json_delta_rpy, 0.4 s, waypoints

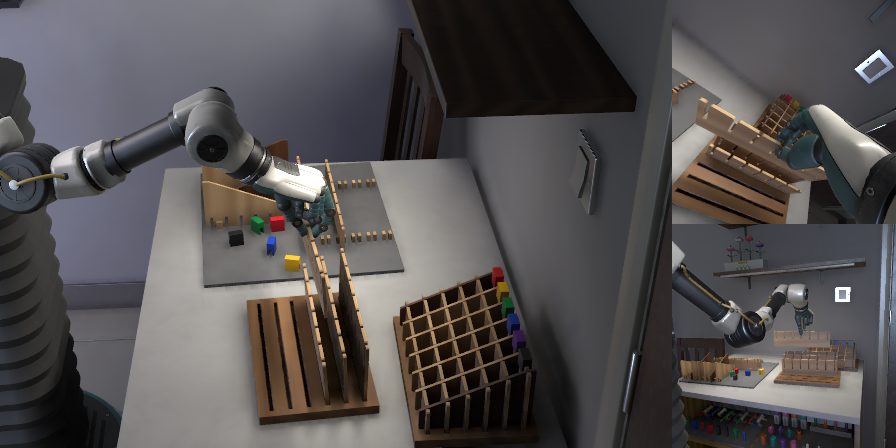R 624 -385 229, 15 4 -99, 99 4 15, 0, tips 15 40 124, 24 55 126, 6 55 125, -10 43 56, -22 42 51. Base. Camera 539 -1724 1067, 8 85 -53, 99 -10 -1

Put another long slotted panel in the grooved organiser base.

{"arm": {"position": {"x": 0.6, "y": 0.7, "z": 0.1}, "rotation": {"roll": 0.0, "pitch": 0.1, "yaw": 0.0}, "thumb": {"thumb_x": 2.1, "thumb_y": 17.9, "thumb_z": -6.8}, "index": {"index_x": -2.1, "index_y": -8.0, "index_z": -3.4}, "middle": {"middle_x": -0.6, "middle_y": -9.7, "middle_z": -4.8}, "ring": {"ring_x": -0.1, "ring_y": 0.4, "ring_z": 0.0}, "little": {"little_x": 0.4, "little_y": 0.0, "little_z": -0.1}}, "base": {"forward": -8.9, "left": -4.5, "turn_left": -3.1}}
